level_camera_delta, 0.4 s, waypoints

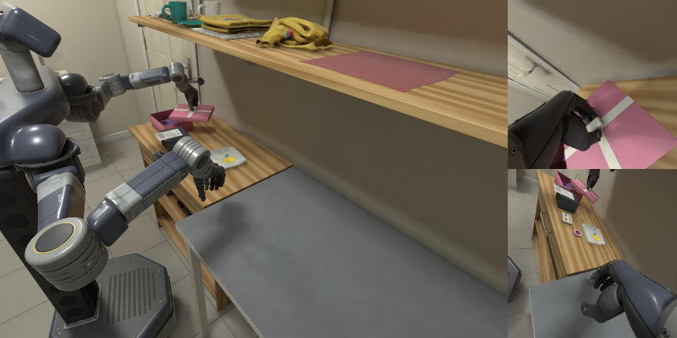R -131 547 661, 0 100 0, 16 0 99, 35, tips 15 21 125, 21 72 125, 4 72 125, -13 72 122, -28 74 109. L -295 555 1353, 0 100 0, -19 0 -98, 15, tips 15 -30 124, 21 -61 125, 4 -58 125, -13 -57 122, -28 -90 109. Base. Camera 1495, 2 57 82, 100 -4 0

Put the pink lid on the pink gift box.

R500500500500500500501t500500500i500500500m500501500l500500499 L447500514500550499485t499484495i500508497m500506498r500502500l500500500 B500500500
